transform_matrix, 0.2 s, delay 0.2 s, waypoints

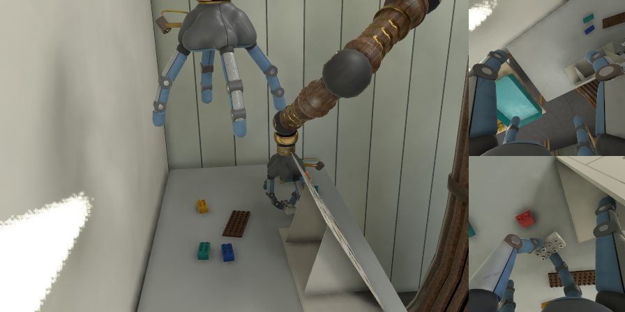R 439 -359 55, 0 -1 -100, 98 18 0, 25, tips 0 -23 178, 129 0 171, 0 22 178, -131 0 169. L 773 153 551, 0 0 -100, 0 -100 0, 195, tips 0 110 179, 110 0 179, 0 -110 179, -110 0 179. Camera 964 912 769, -25 -90 -37, -96 28 -5
right matrix: -0.178 0.984 -0.001 0.439 0.984 0.178 -0.006 -0.359 -0.006 -0.002 -1.000 0.055; gripper: 0.025; thumb: 0.000 -0.023 0.178; index: 0.129 0.000 0.171; middle: 0.000 0.022 0.178; ring: -0.131 0.000 0.169
left matrix: 1.000 0.000 -0.003 0.773 0.000 -1.000 0.000 0.153 -0.003 0.000 -1.000 0.551; gripper: 0.195; thumb: 0.000 0.110 0.179; index: 0.110 0.000 0.179; middle: 0.000 -0.110 0.179; ring: -0.110 0.000 0.179

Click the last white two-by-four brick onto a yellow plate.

right matrix: -0.103 0.995 -0.003 0.433 0.995 0.103 -0.007 -0.377 -0.007 -0.003 -1.000 0.067; gripper: 0.010; thumb: 0.000 -0.003 0.166; index: 0.130 0.000 0.170; middle: 0.000 -0.007 0.160; ring: -0.126 0.000 0.173
left matrix: 1.000 0.001 -0.002 0.774 0.001 -1.000 -0.001 0.153 -0.002 0.001 -1.000 0.551
